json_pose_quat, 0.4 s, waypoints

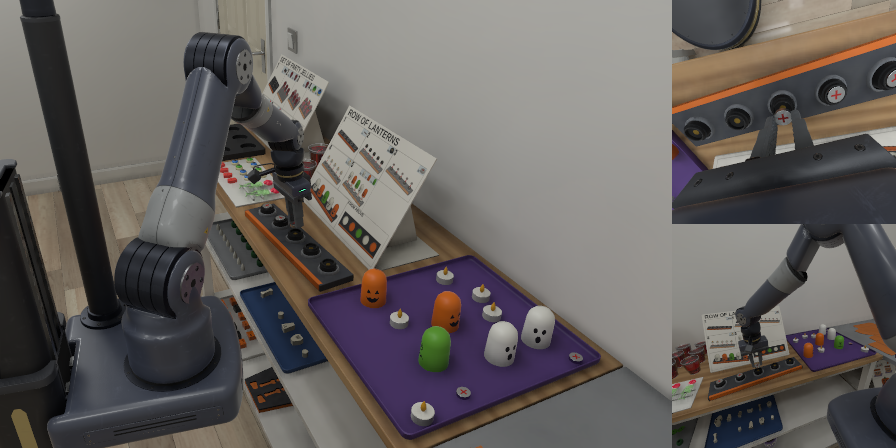R 370 402 72, 10 2 -99, -26 97 -1, 23. Base. Camera 108 -792 738, 26 84 -48, 96 -28 2
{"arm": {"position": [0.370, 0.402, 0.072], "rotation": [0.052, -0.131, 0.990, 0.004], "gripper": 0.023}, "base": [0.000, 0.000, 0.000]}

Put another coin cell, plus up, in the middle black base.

{"arm": {"position": [0.370, 0.402, 0.053], "gripper": 0.017}}
